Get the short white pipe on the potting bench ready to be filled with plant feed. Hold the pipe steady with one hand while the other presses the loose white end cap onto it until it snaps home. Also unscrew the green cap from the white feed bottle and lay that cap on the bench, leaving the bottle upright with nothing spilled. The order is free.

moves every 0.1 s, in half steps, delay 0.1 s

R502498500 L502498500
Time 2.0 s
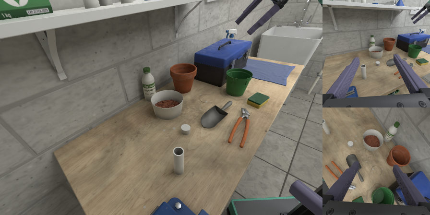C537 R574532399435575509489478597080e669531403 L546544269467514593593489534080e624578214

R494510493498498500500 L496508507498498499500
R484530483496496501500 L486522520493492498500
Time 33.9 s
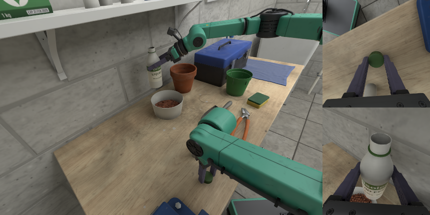C537 R482568420414547517520500598063e608533410 L529623308500600500410500456034e574551252

R467536549500536500500
R484556527500536500500
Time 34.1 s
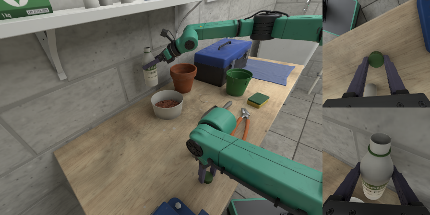C537 R477571428417548528533501595063e601534407 L529623308500600500410500455034e574551252

R493560514500532502500
R500558506502526500500
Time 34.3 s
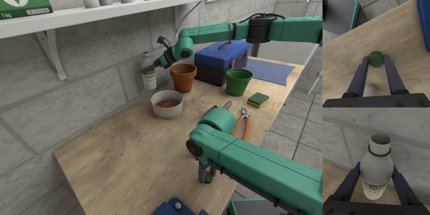C537 R475578431421547539545501590063e595535403 L529623308500600500410500456034e574551252

R503554503502520500500
R502548501500516500500
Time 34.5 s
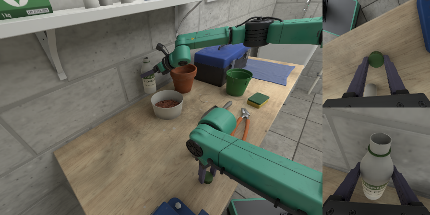C537 R474585432425547546552500585063e591537399 L529623308500600500410500455034e574551252

R502544500500512500500
R503540497500508500500
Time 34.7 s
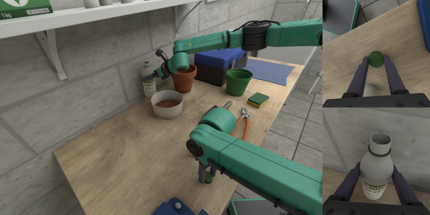C537 R474591433427547550557501582063e588539396 L530623308500600500410500456034e574551252

R503534497500506500500
R504524499500504500500
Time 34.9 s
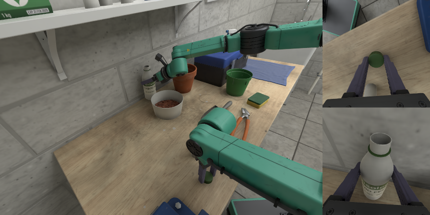C537 R474595433429547552559501581063e585541393 L529623308500600500410500456034e574551252

R505510497
hold
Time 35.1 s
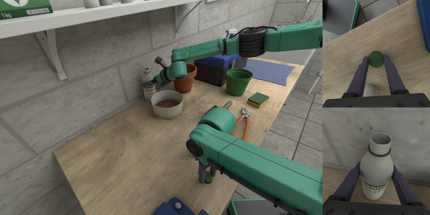C537 R474598433429547553560501580063e584542390 L529623308500600500410500456034e574551252

hold
hold
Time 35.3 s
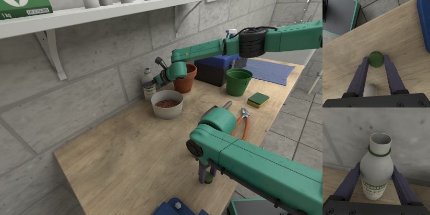C537 R474598433429547553560501580063e583543390 L530623308500600500410500455034e574551252

hold
hold
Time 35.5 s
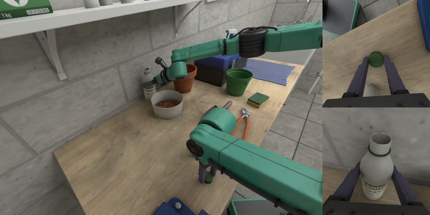C537 R474598433429547553560501580063e583543390 L530623308500600500410500455034e574551252

R505498497500502500517 L503498497500500502526
hold
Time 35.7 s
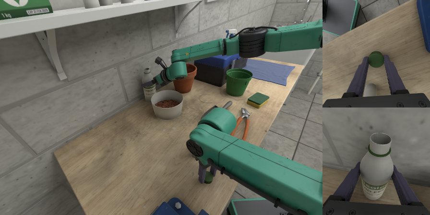C537 R474598433429547553560501580063e583543390 L530623308500600500410500456034e574551252

hold
hold
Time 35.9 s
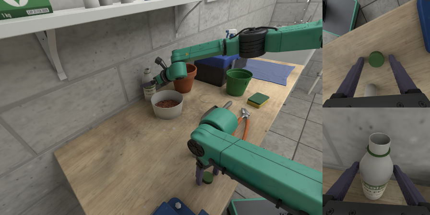C537 R474598433430547553561501579080e583543389 L530623308499600500410499455060e574551252

R512490491 L502488500
R526478481 L502468500
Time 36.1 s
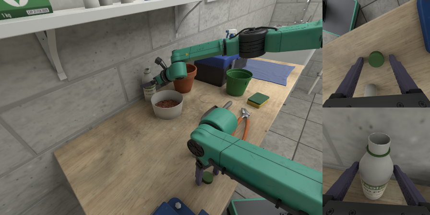C537 R474598433430547553561501579080e583543389 L530623308499600500410499456060e574551252

R540464471 L504448499500500500504
R551452465 L505432497
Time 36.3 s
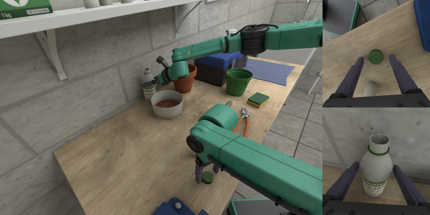C537 R477596431430547553561501579080e586541393 L529619308499600500410499456064e574550251

R552444462 L505426497
R547444466e537470534 L503428497
